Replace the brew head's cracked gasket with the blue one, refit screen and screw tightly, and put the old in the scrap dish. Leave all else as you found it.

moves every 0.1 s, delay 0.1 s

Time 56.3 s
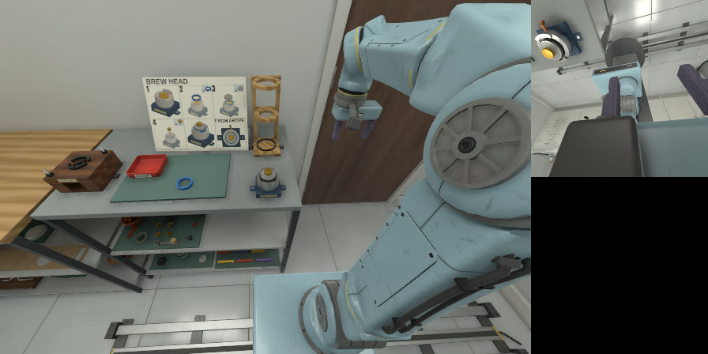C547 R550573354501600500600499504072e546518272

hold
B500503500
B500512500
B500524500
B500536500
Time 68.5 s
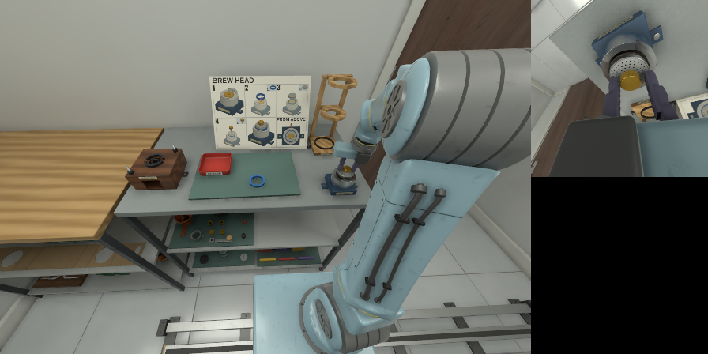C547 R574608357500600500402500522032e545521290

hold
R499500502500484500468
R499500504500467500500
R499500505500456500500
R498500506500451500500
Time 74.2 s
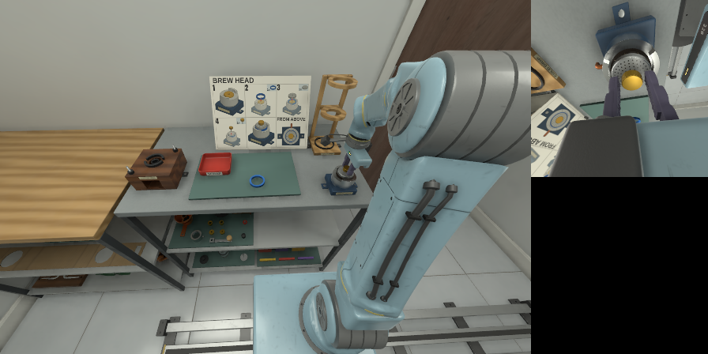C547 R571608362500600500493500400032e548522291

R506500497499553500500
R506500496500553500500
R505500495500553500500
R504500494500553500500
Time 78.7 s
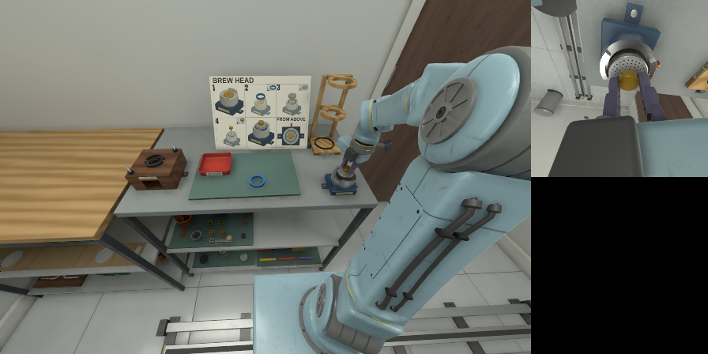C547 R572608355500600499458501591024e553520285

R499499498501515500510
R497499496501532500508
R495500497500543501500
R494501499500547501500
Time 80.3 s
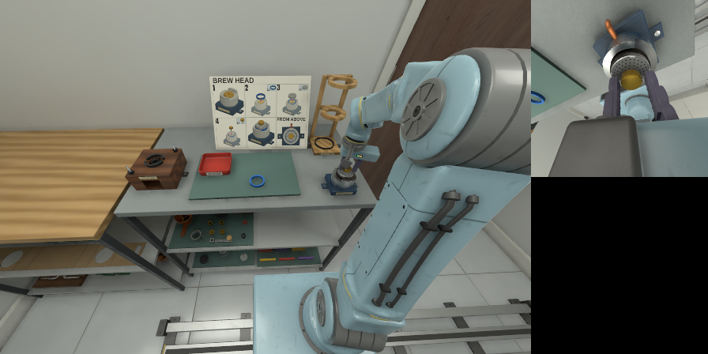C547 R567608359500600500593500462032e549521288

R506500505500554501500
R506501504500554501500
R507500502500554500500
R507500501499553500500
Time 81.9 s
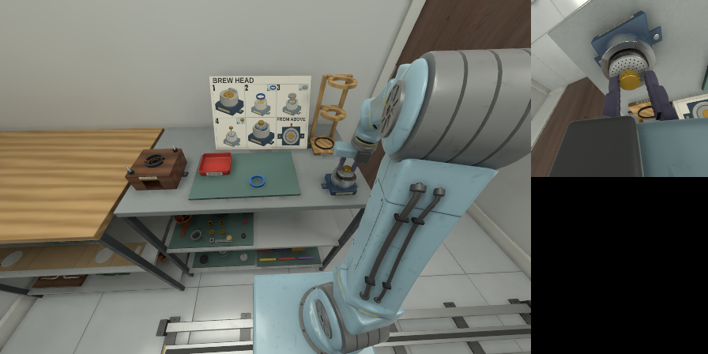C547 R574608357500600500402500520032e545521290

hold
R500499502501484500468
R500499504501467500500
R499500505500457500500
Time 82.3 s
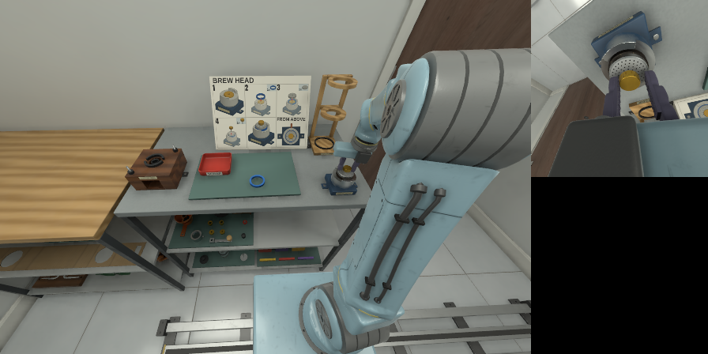C547 R574608357500600500401500513031e545521290

R498500505500452500500
R498500505501448500500
R497500505501448500500
R496500504500447499500
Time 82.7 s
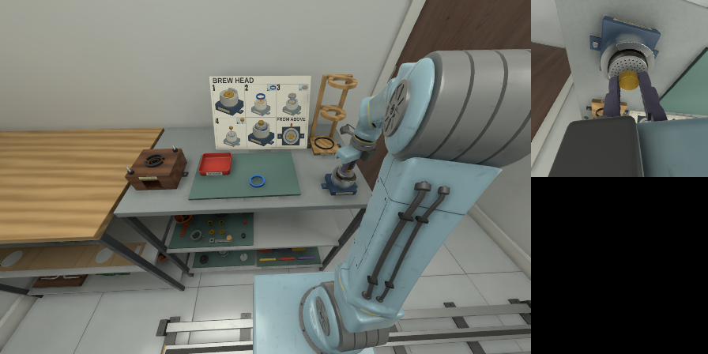C547 R573608359499600500416500446024e546522291

R495500503501446499500
R495500502501446500500
R495500501501446500500
R495500500501446500500
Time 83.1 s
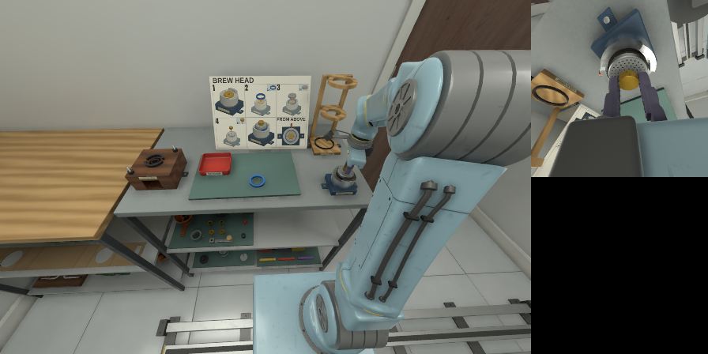C547 R571608361500600500479500402024e548522291

R495500499501446500500
R495500498501446500500
R496500497501447500500
R497500496501448500500
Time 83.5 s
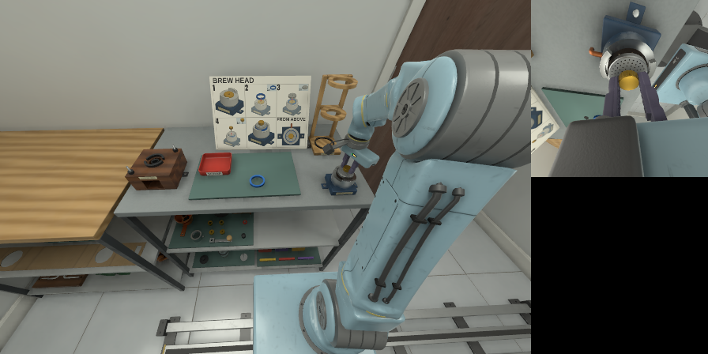C547 R569608360500600499556499417024e549522290

R497500496501448500500
R498500495501450500500
R499500495501449501500
R500500495501449501500
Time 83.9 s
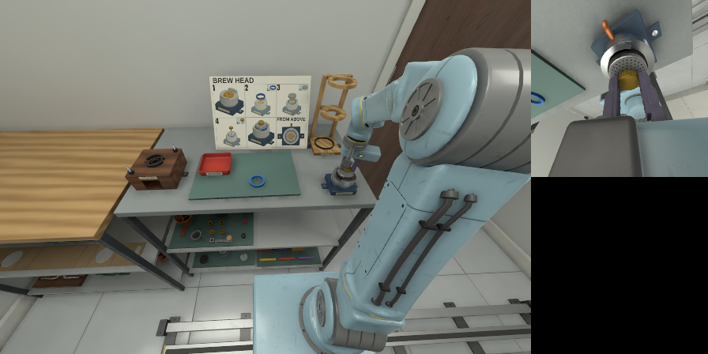C547 R568608358501600499598499480024e550521288

R501500495501449501500
R502500495501449500500
R503500496500450500500
R504500497500451500500
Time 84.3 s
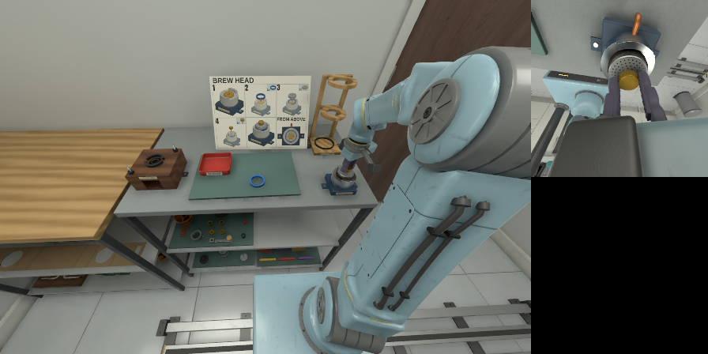C547 R568607356500600500585500552024e550520285

R504500498501451500500
R505500498501451500500
R505500499501451500500
R505500500501451500500
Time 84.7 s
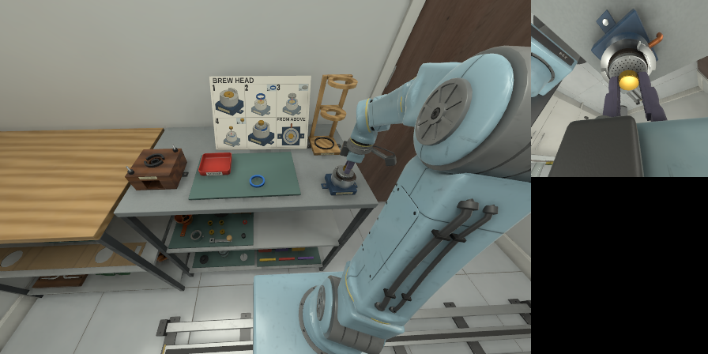C547 R570607355500600500529500596024e551520284

R505500501501454500500
R504500501501460500500
R503500501501473500500
hold
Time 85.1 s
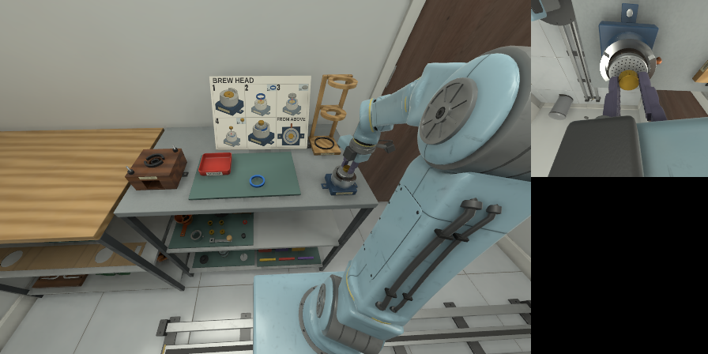C547 R572607355500600500462501593024e553520284

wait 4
R501500500
hold
hold
R500500498500516500510
R498500496500532500508
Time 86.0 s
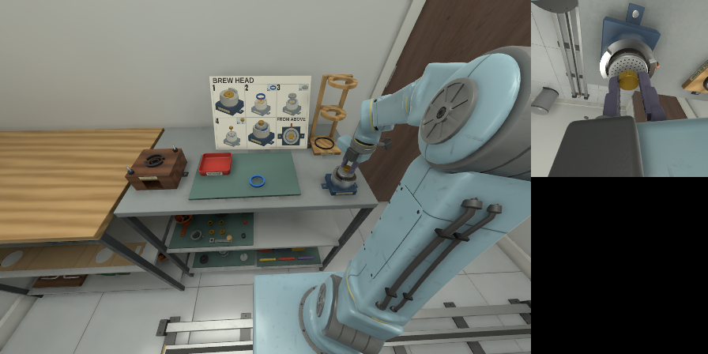C547 R572607355500600500454500589024e553520285

R496500496501542500500
R494500499500547500500
R494500501500549500500
R493500503500549500500
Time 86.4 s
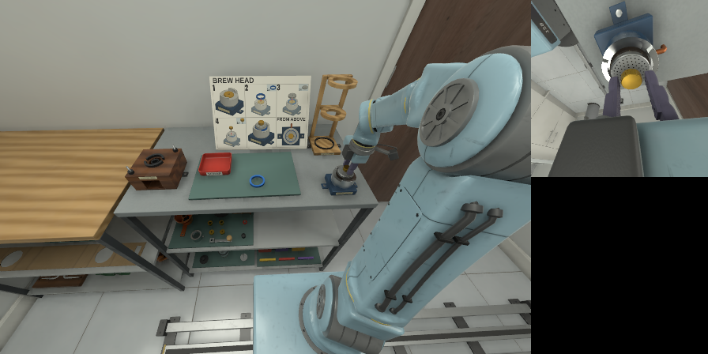C547 R571607354500600500511500599032e552520284

R494500503500548500500
R495500504499549501500
R496500505500549501500
R497500506500549500500
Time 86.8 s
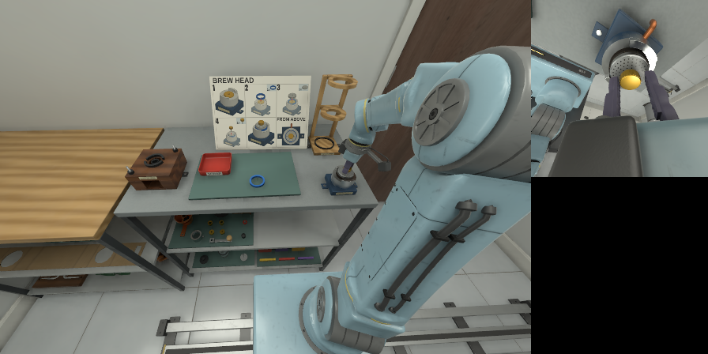C547 R568607355500600500575500567032e550520284

R497500506499548500500
R499500506499549500500
R501500507499550500500
R501500507500551500500
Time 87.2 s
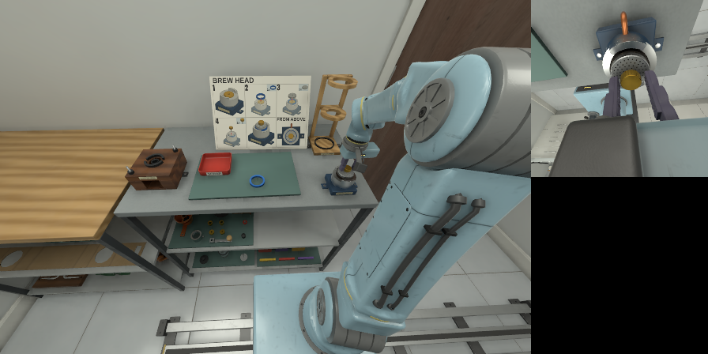C547 R567607358500600500600500500032e550521287

R503501506500552500500
R504500505499552500500
R505500505499552500500
R505500504500554500500
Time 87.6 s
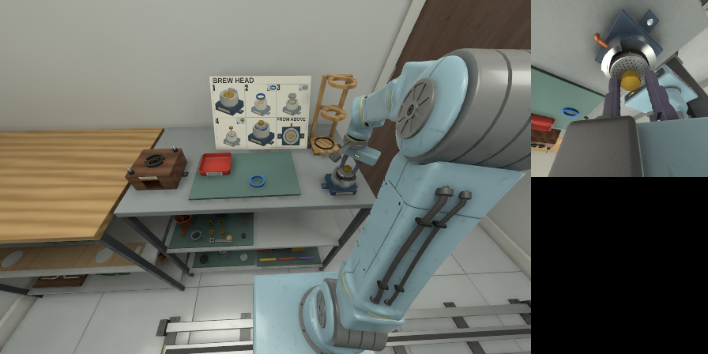C547 R568607360500600500571500430032e549521290

R507500503500554500500
R508500501500553500500
R507500500500554500500
R506500498500553501500
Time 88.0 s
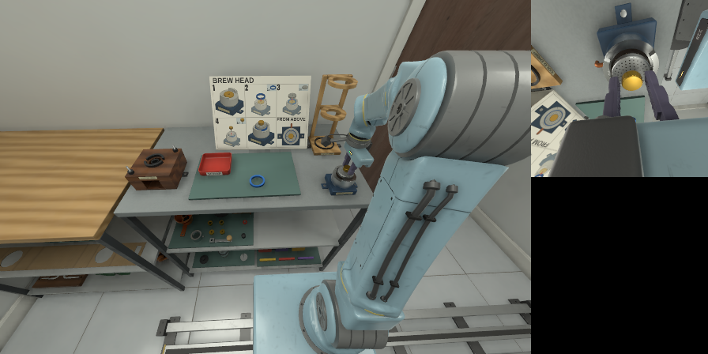C547 R571607362500600500499500400032e548522291

R506501497500553501500
R506500495499553500500
R505500495499553500500
R504500494500552500500
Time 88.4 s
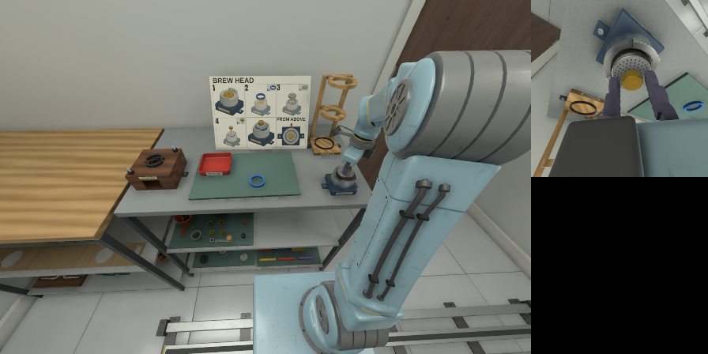C547 R574607360500600500427500431032e547522292

R502500494500552500500
R500500494500547500500
R498500495500541500500
R498500496500526500500
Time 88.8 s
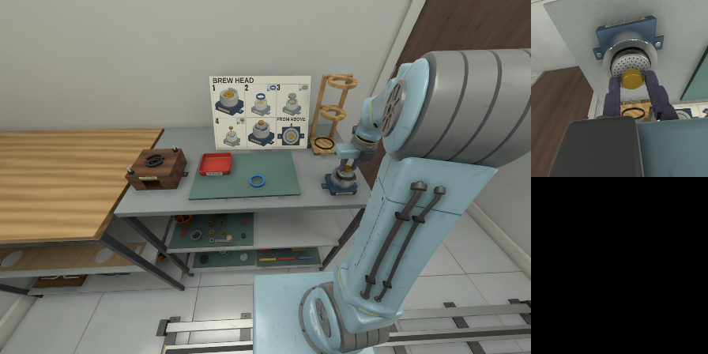C547 R575608358500600500400500499032e545522290

hold
R500500500500502500500
hold
R500500500500499500468
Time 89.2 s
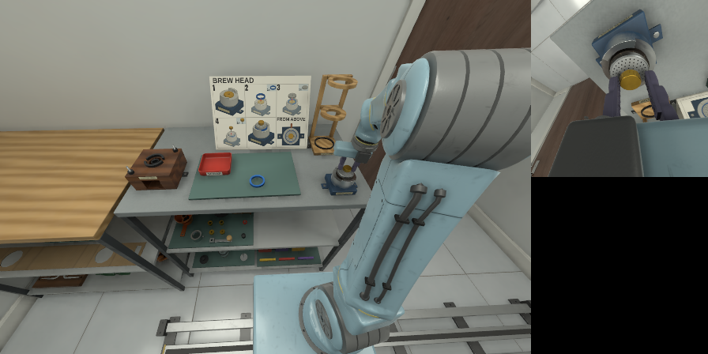C547 R574608357500600500403500523032e545521290

R500500502500487500500
R500500503500471500500
R500500504500459500500
R499500505500453500500
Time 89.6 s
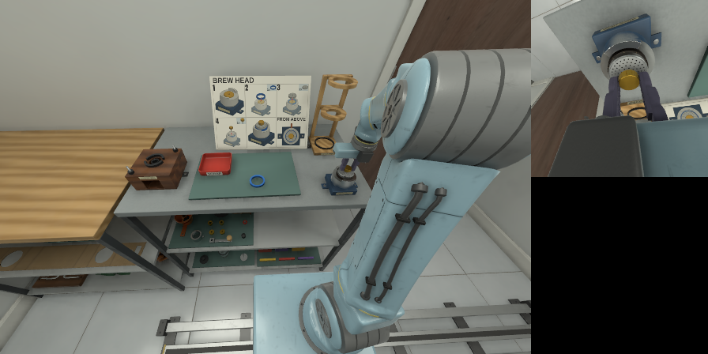C547 R574608358500600500400500495024e545521290

R499500505500449500500
R498500504501447500500
R497500504501446500500
R497500503500447500500
